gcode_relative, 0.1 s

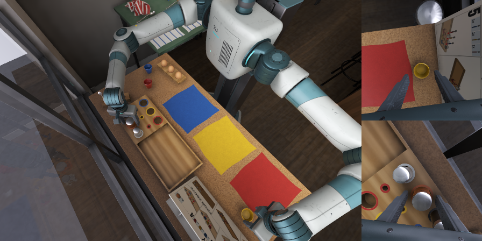R 673 -13 49, 1 0 -100, 80 -60 1, 72. L 415 672 108, 0 0 -100, 99 14 0, 66. Base. Camera 629 463 892, -22 -37 -91, -86 52 -1

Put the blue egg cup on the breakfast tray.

T1 G91 G1 X0.2 Y-0.2 Z9.6
